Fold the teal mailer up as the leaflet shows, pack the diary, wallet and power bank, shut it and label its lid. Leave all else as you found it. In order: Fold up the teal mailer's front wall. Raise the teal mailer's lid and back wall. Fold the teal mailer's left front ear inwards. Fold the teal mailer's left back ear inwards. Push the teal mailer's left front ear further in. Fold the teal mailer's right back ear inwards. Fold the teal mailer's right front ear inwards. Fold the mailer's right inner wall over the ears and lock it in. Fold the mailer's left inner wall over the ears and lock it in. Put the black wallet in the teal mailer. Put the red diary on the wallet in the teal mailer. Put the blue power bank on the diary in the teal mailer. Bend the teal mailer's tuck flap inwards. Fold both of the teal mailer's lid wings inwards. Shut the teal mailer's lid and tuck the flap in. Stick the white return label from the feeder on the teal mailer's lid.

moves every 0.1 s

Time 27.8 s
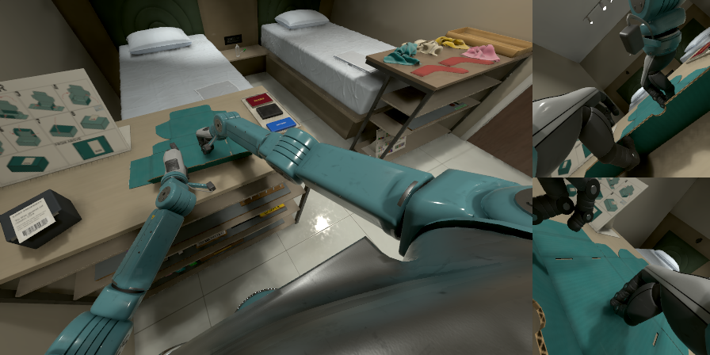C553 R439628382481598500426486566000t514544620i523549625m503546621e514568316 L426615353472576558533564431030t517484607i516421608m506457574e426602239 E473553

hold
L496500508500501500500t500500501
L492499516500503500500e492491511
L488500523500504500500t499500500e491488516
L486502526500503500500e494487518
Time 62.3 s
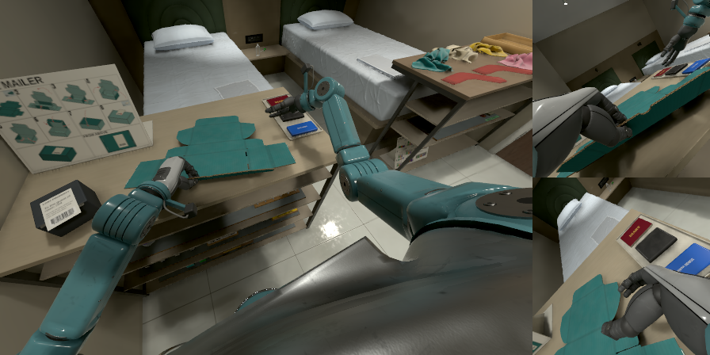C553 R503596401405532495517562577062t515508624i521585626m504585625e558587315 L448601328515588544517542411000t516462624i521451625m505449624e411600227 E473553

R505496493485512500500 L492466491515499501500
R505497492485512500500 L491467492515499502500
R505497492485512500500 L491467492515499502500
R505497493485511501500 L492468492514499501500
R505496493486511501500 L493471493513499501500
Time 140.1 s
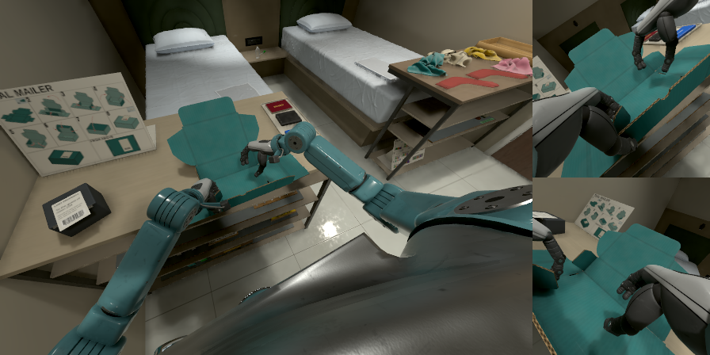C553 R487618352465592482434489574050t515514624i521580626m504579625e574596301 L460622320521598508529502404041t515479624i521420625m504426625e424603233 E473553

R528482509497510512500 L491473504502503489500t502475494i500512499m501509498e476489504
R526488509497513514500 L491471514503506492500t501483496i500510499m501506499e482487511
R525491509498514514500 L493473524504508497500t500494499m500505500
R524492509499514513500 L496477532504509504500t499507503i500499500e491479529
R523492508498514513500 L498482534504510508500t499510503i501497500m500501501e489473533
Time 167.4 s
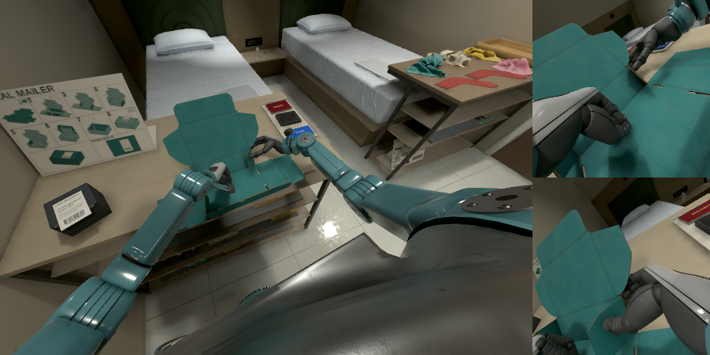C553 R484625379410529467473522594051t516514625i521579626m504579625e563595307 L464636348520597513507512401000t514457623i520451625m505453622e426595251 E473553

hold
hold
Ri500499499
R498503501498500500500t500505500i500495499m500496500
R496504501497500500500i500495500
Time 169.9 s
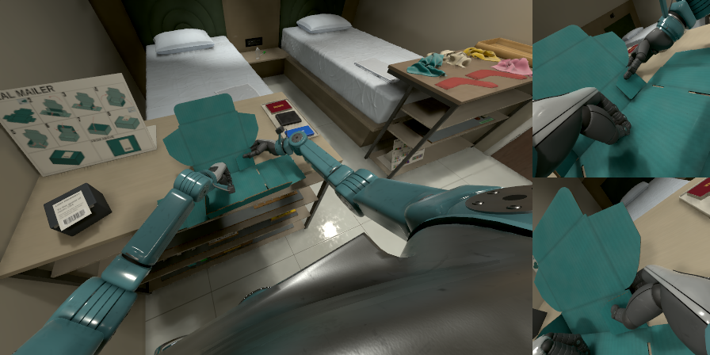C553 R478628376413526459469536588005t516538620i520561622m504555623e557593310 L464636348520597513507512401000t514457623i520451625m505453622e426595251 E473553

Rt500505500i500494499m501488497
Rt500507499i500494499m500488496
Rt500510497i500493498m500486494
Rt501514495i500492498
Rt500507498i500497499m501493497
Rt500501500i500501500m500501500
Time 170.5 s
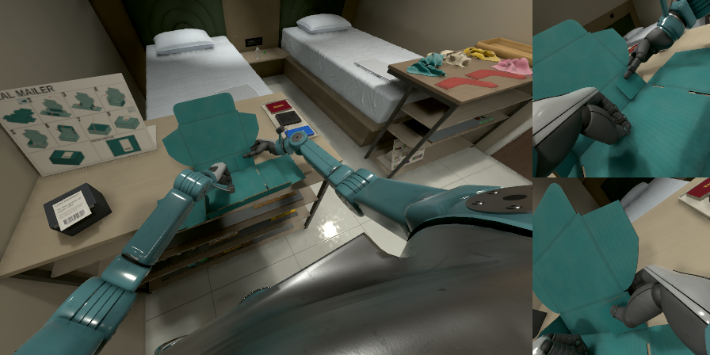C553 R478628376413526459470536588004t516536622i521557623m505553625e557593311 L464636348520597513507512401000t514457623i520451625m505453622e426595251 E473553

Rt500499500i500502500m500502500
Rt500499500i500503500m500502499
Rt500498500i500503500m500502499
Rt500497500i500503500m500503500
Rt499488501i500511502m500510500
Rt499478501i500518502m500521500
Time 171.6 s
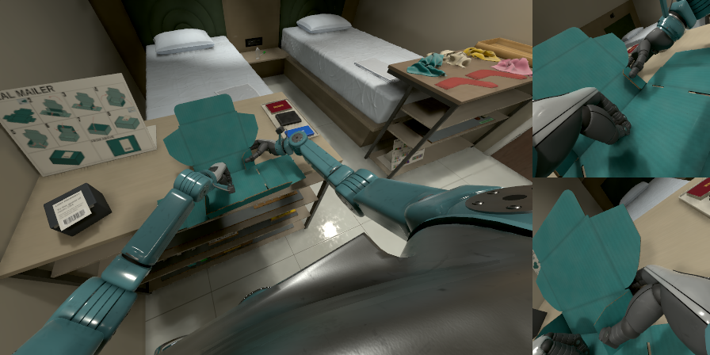C553 R478628376413526459470536588068t515501623i521584625m504583625e558593310 L464636348520597513507512401000t514457623i520451625m505453622e426595251 E473553

Rt500509501
Rt500507501
hold
Rt500504500
hold
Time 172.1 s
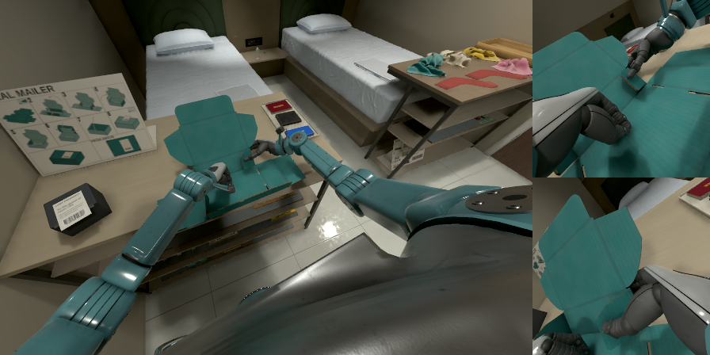C553 R478628376413526459470536588058t515510625i521583625m504583625e558593310 L464636348520597513507512401000t514457623i520451625m505453622e426595251 E473553

R501501502
R504501502t501500500
R507500503t500499500
R509499504t500498500
R512498506
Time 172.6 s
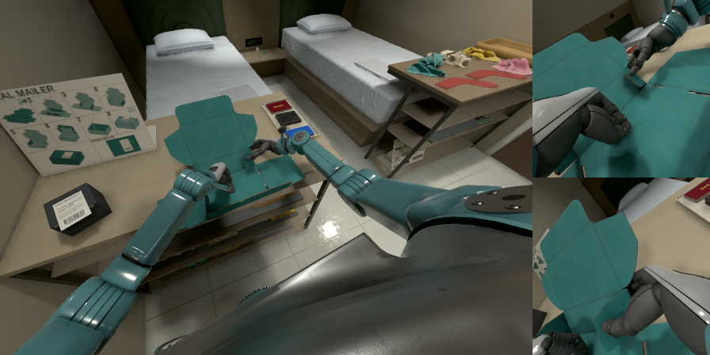C553 R481627377413526459470536588058t515510624i521583625m504583625e559593310 L464636348520597513507512401000t514457623i520451625m505453622e426595251 E473553

R516497509
R520496513t500499500
R522495514
R522495514t500501500
R521495513
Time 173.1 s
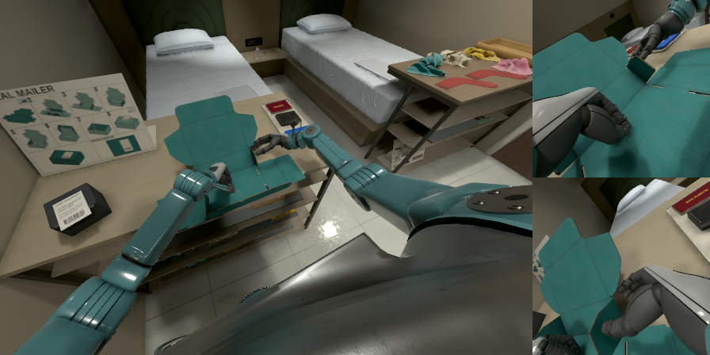C553 R491625382413526459470536588059t515509624i521583625m504583625e563590313 L464636348520597513507512401000t514457623i520451625m505453622e426595251 E473553

R515497510
R507500506
hold
hold
hold
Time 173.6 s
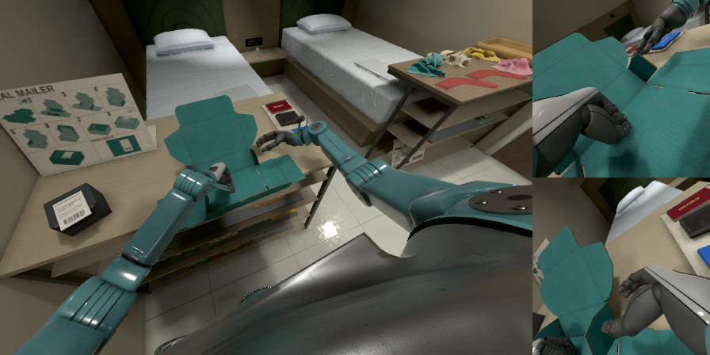C553 R495623384413526459470536588058t515510624i521583625m504583625e564589315 L464636348520597513507512401000t514457623i520451625m505453622e426595251 E473553

R504500496504498498500
R509499489509495497500
R513499484512493495500
R514499482514492494500
R514498481516491494500
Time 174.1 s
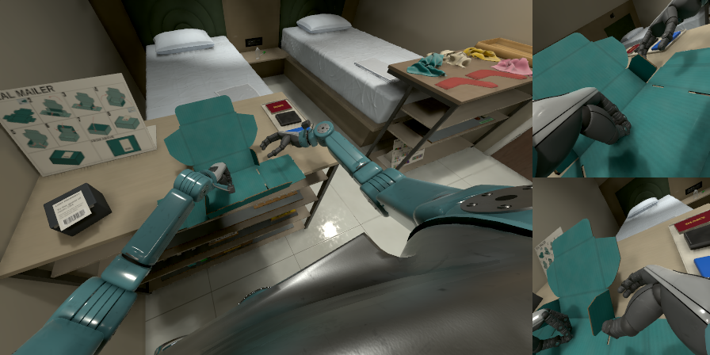C553 R501623376420541457463521590058t515510624i521583625m504583625e572591309 L464636348520597513507512401000t514457623i520451625m505453622e426595251 E473553

R514498481516491494500e527500487
R514498482516491493500e527498488
R514499482516491493500
R513499482515490494500
R513498482515490494500
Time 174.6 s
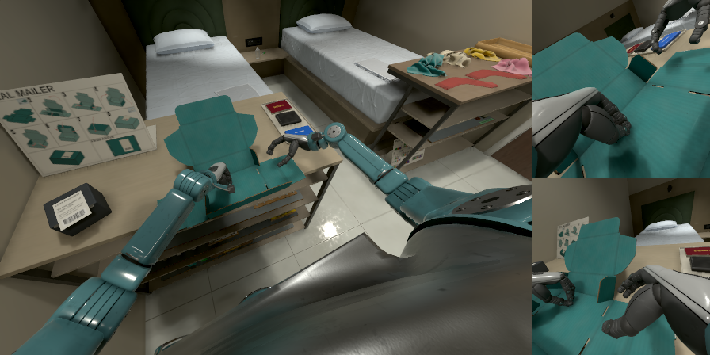C553 R509622366433563460449500586058t515510624i521583625m504583625e586591302 L464636348520597513507512401000t514457623i520451625m505453622e426595251 E473553

R513498482515491494500
R512498482516491494500
R512498482516491493500
R513499482515491493500
R513499482515491494500
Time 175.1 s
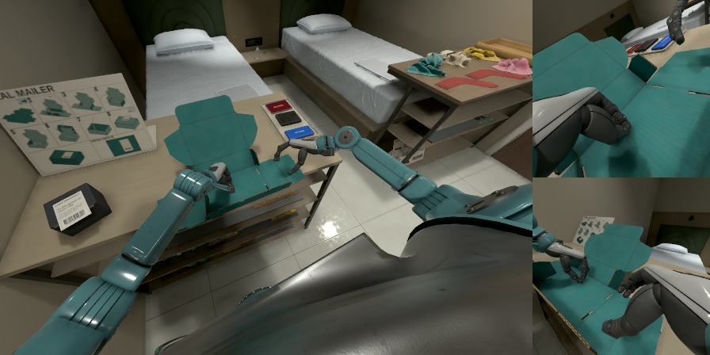C553 R516621356448580472435483574058t515510624i521583625m504583625e597588295 L464636348520597513507512401000t514457623i520451625m505453622e426595251 E473553

R512499482515491494500
R512499482516491493500
R513499482516491493500
R513500481515491494500
R513500480515491494500
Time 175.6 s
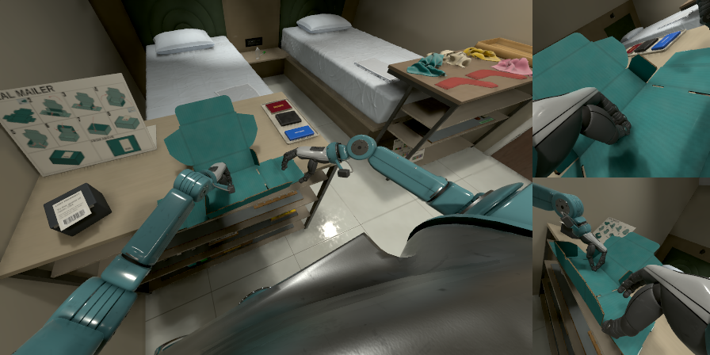C553 R523620347460591488423473558058t515510624i521583625m504583625e608582286 L464636348520597513507512401000t514457623i520451625m505453622e426595251 E473553

R514499480515491493500
R514499480516491493500
R514500480516491494500
R514503479515491494500
R513514481514492494500
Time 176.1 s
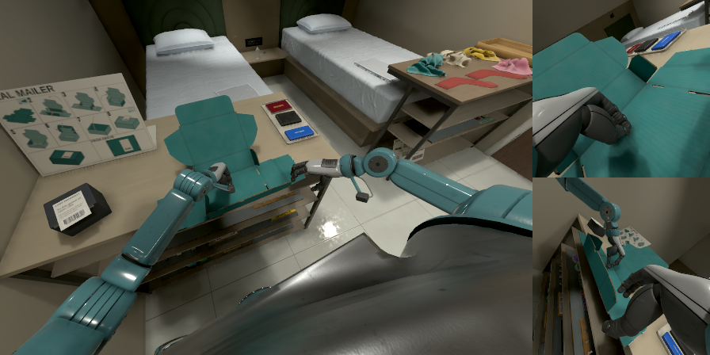C553 R531620336471595511412469536058t515510624i521583625m504583625e616576274 L464636348520597513507512401000t514457623i520451625m505453622e426595251 E473553

R510527486513493496500
R505538493510496499500
R501544499506499500500
R498541503504500501500
R498534503503500501500
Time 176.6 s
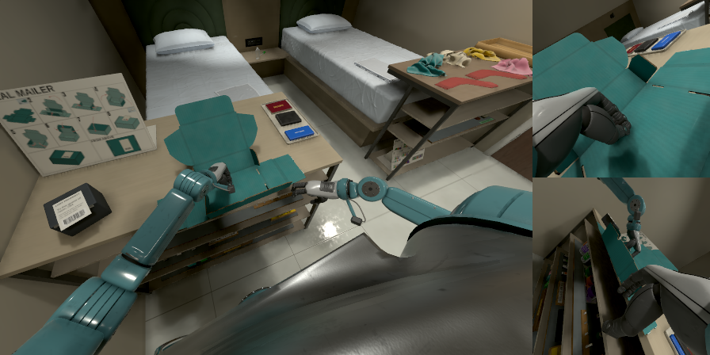C553 R533639332472593525409466524058t515510624i521583625m504583625e614582265 L464636348520597513507512401000t514457623i520451625m505453622e426595251 E473553

R499521502
hold
hold
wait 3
R500500501
hold
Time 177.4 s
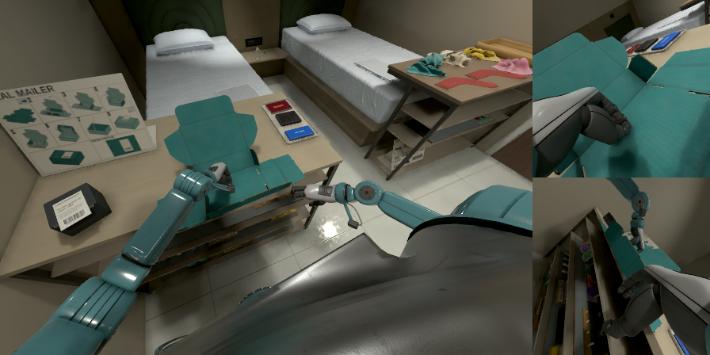C553 R533642332472592526409466524058t515510624i521583625m504583625e612584265 L464636348520597513507512401000t514457623i520451625m505453622e426595251 E473553

hold
hold
R499498504495500498500t500498500i500503500m500503500
R497495506490499496500
R496492508486499494500i500502500
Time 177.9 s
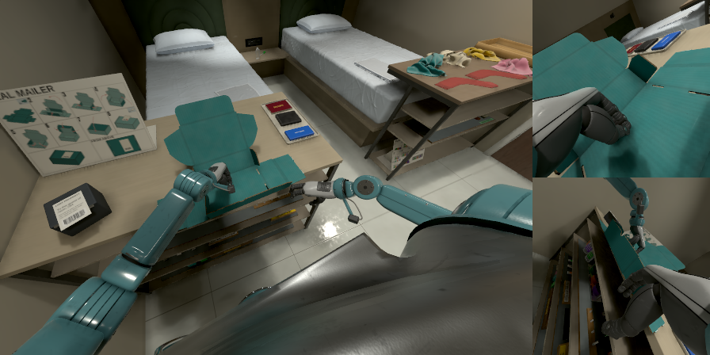C553 R532641333475595517408471526062t515509624i521585625m504585625e613583269 L464636348520597513507512401000t514457623i520451625m505453622e426595251 E473553

R496491509484500493500
R496491510483500492500
R496491510482500491500
R496491510482500491500
R496491510483501492500
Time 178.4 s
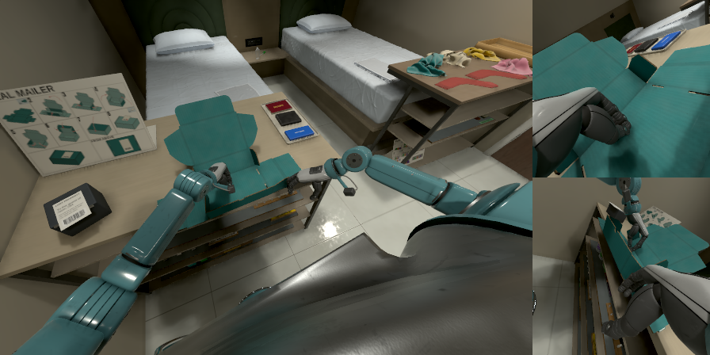C553 R531636336490599487405495532062t515508624i521585625m505586625e610580286 L464636348520597513507512401000t514457623i520451625m505453622e426595251 E473553

R495491509483501492500
R495492510484500493500m499500501
R494496512487501494500
R491501513490503495500
R488506514494504497500
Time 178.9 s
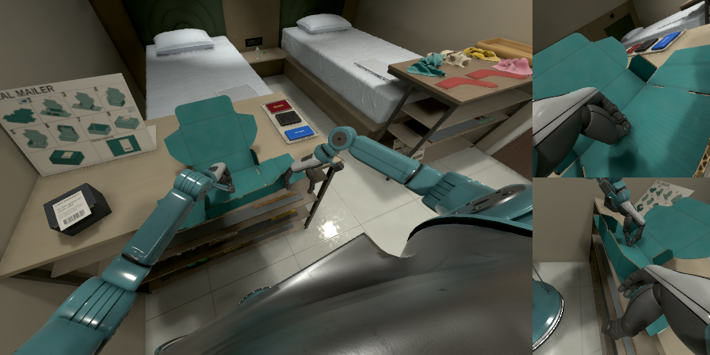C553 R528633340500593464407513534062t515508624i521585625m504585626e600581299 L464636348520597513507512401000t514457623i520451625m505453622e426595251 E473553

R486510516497506498500
R484511516499509498500
R482512515499512497500m499505500
R479514514499515496500m498510501
R477514513499518496500m498515503
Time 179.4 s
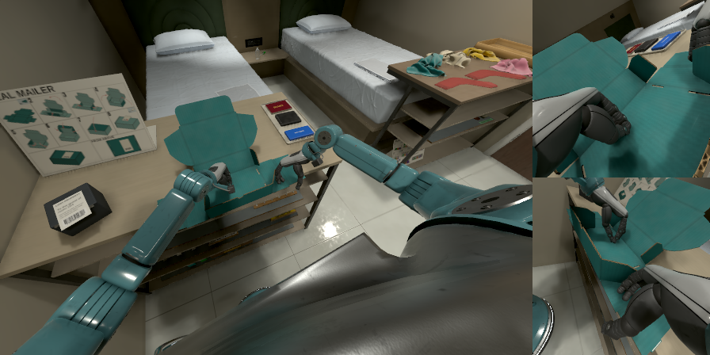C553 R520635347497593463414516549054t515508624i521581625m505573622e592586303 L464636348520597514507512401000t514457623i520451625m505452622e426595251 E473553

R476515507499519495500m498517503
R475515502498519494500i500510500m499520504 L500519499
R475514495499518494500i500514501m499523505
R476512490500517495500i500517501m499525505
R479510485503516497500i501519501m500526505
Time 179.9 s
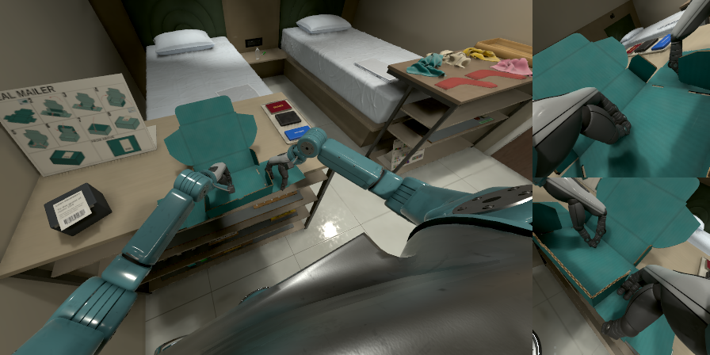C553 R508635348491594468437519575054t515508624i520578625m503576621e585591303 L464636348520597514507512401000t514457623i520451625m505452622e426595251 E473553

R483509484505515498500i501518500m500526504
R486508485505512499500i501513499m501525504 L500519498
R489507489503509500500i501505499m501523503
R494508493i501500499m502519502
Ri501496500m502514501
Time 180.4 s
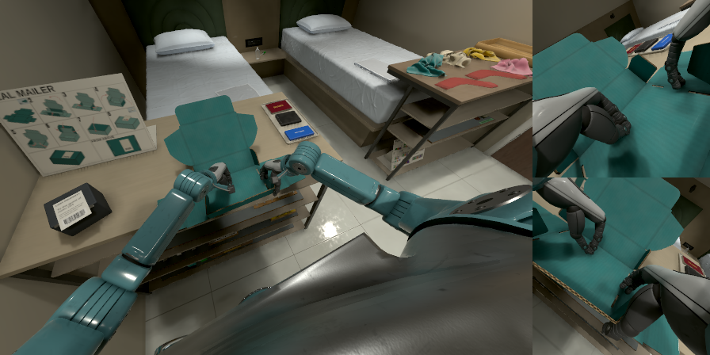C553 R502634343486597482454510588072t514508624i522595624m503596626e584596297 L464636348520597514507512401000t514456623i520451625m505452622e426595251 E473553

R498509498497499500500t501510500i500494501m501501500
Rt502523498i499485502m501491500
Rt503532494i499479500m500484499
hold
Rt504521495i500488498m500483499
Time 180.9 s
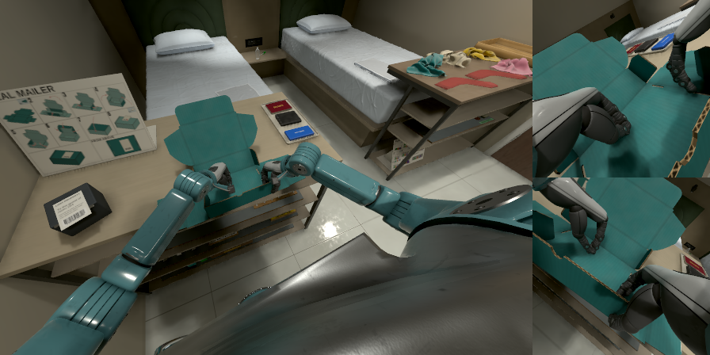C553 R502634343486597481453511588039t513525623i521572625m505585624e584596296 L464636348520597514507512401000t514456623i520451625m505452622e426595251 E473553

R499506501t504516497i500496499m500489500
R499503503t503503501i500506501m500499501
R498500504500500500500t502483503i500520502m500512502
R499498504501501500500t503475502i500524501m500516502
R499496502501501501500t502473499i500517499m499516500
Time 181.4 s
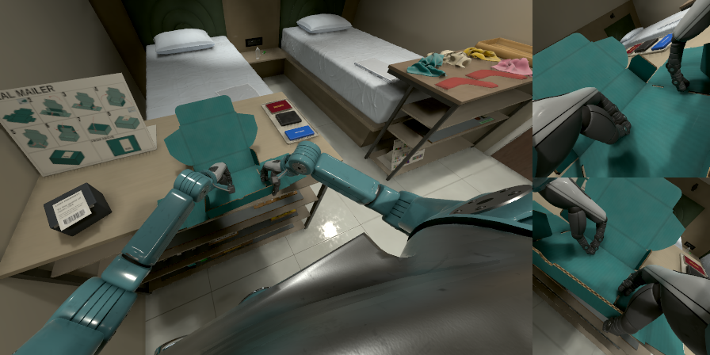C553 R502634343486597481454511588061t515512626i521588626m505588626e584596296 L464636348520597513507512401000t514457623i520451625m505452622e426595251 E473553

R501495502t501483498i500508499m499512499
R501495502501500500500t500494499m500504499
R500495502m500499500
R500495502
R501494503
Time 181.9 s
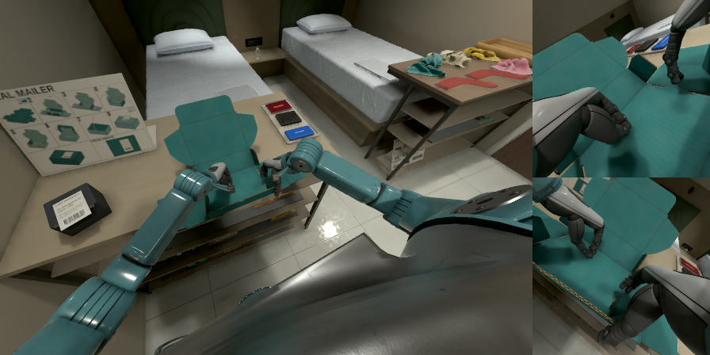C553 R503630343486597482454509588084t515497624i521596625m504596625e584595297 L464636348520597513507512401000t514457623i520451625m505452622e426595251 E473553

R502494503500499501500t500501500
R503495504501499501500
R507497506503497502500
R513498509506495503500
R518500511507492504500
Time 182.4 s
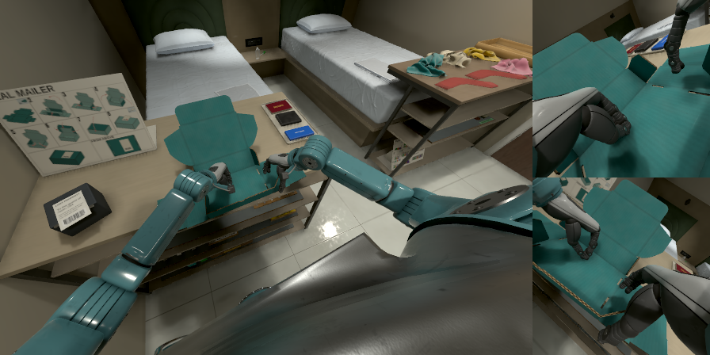C553 R507627346483598488449502586083t515498624i521596625m504596625e589593296 L464636348520597513507512401000t514457623i520451625m505452622e426595251 E473553

R521503511506489504500
R521505511504487503500
R519506510503488502500
R514505508503490502500
R508503505
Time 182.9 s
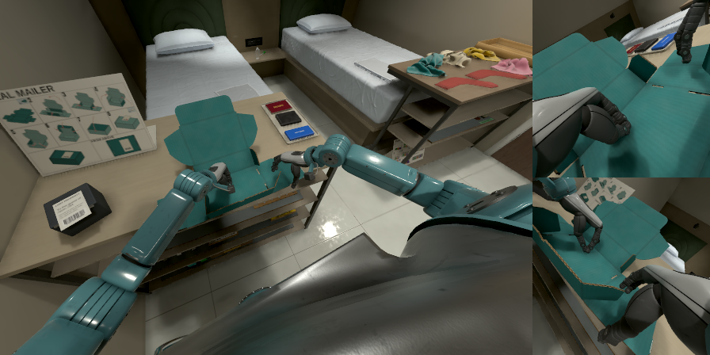C553 R515629349481598491434494574083t515498624i521596625m504596625e601584296 L464636348520597513507512401000t514457623i520451625m505452622e426595251 E473553

R502502503
hold
hold
R500503500503498502500t500503500i500499500m500499500
R501505498507496503500t500508500i500493500m500493500
R502507497509495503500t500512500i500488500m500488500
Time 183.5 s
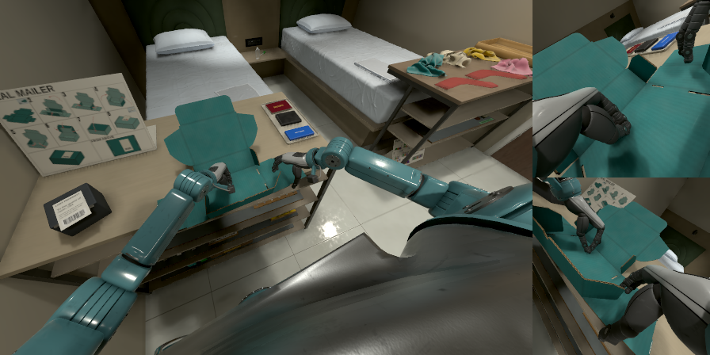C553 R516630349478597496431488571078t515501624i521593625m504594625e603583294 L464636348520597513507512401000t514457623i520451625m505452622e426595251 E473553

R501508497510495504500t500506500i500489500m500489500
R501507497509495504500t500505500i500495500m500495500
R501506497508496503500t500504500
R498505498506497502500t500513500i500494500m500497500
R494505499t500502500i500499500m500499500
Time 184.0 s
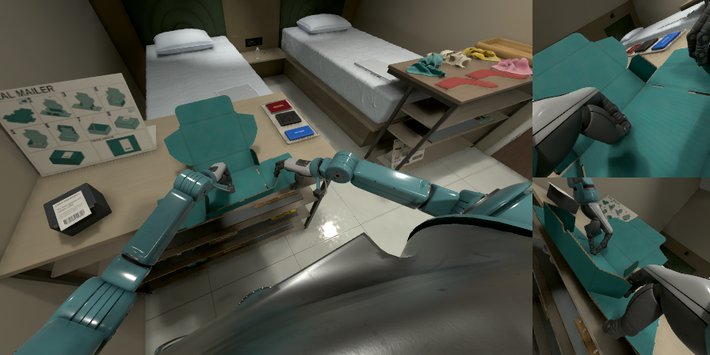C553 R516632348473596508427474563058t515511624i521583625m504584625e606583289 L464636348520597513507512401000t514456623i520451625m505452622e426595251 E473553

R492504500t500498500
R492503500500500500500
R495502500t500497500
hold
hold
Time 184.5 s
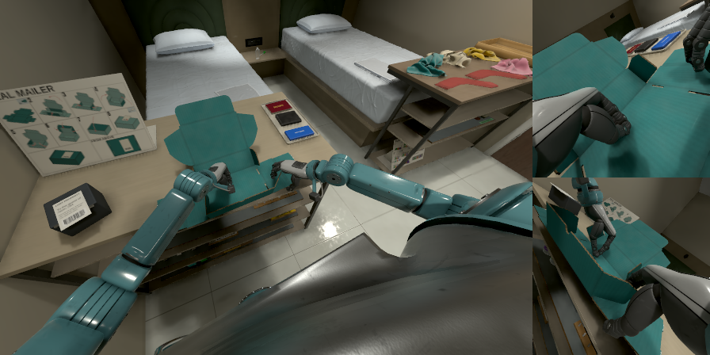C553 R513633347472596510427472562057t515511624i521582625m504583625e604585288 L464636348520597513507512401000t514457623i520451625m505452622e426595251 E473553

hold
R496501498501503502500t500497500i500503500m500503500
R492500493503507504500
R488500490504511506500m500502500
R486500489503514507500 L500519498
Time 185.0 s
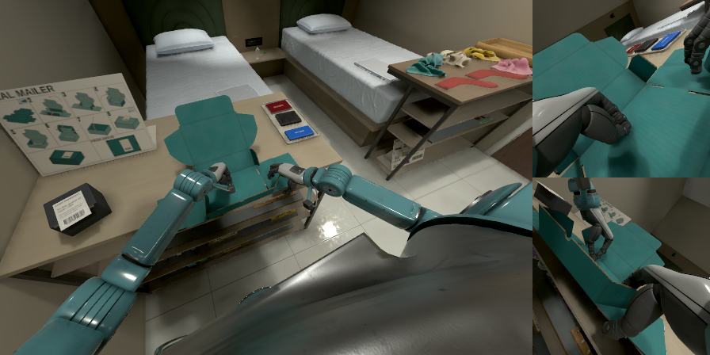C553 R510632343467593517436465569062t515508624i521585625m504585625e601592279 L464636348520597513507512401000t514457623i520451625m505452622e426595251 E473553

R486500488502515507500
R488501489500515506500
R490502491500512504500
R492502494500509503500
R496501498500505501500
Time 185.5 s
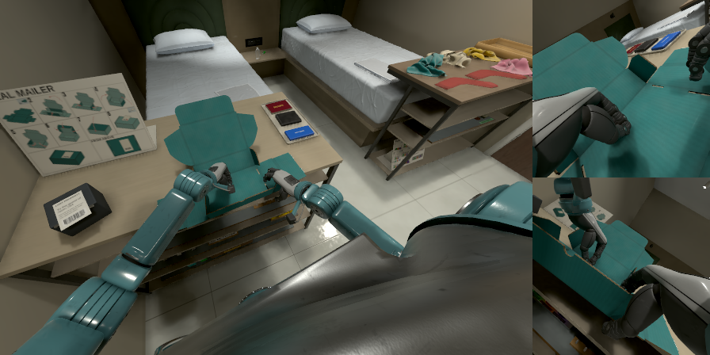C553 R504632338464590525455460580062t515508624i521585625m504585625e586605259 L464636348520597513507512401000t514457623i520451625m505452622e426595251 E473553

hold
hold
R499502502
hold
R501496501t500502500i500499500
R503487500t500509500i500495500m500497500
